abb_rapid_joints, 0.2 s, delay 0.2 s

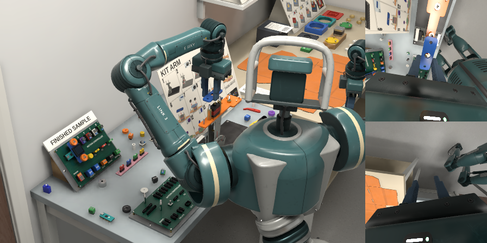R joints 93 96 -63 125 -72 115 -24, 271 -411 959, 0 0 -100, -84 55 0, 40. L joints 143 25 -104 101 -42 93 16, 337 66 1076, 0 0 -100, -82 -57 0, 27. Torso joints 251. Base. Camera -1003 693 1935, 78 -31 -54, -37 -93 0
T_ROB_R: MoveAbsJ [93.3,96.4,-62.6,124.8,-71.7,114.8,-24.5], vmax, fine, tool0;
T_ROB_R: g_MoveTo 40.3;
T_ROB_L: MoveAbsJ [143.5,25.2,-104.1,101.0,-41.5,92.6,15.6], vmax, fine, tool0;
T_ROB_L: g_MoveTo 27.5;
Set_torso [251.1];
Set_base [0.0,0.0,0.0];

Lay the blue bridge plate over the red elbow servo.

T_ROB_L: MoveAbsJ [141.9,24.1,-104.5,101.9,-42.9,90.2,16.0], vmax, fine, tool0;
T_ROB_L: g_MoveTo 16.4;
Set_base [0.0,-0.1,0.0];
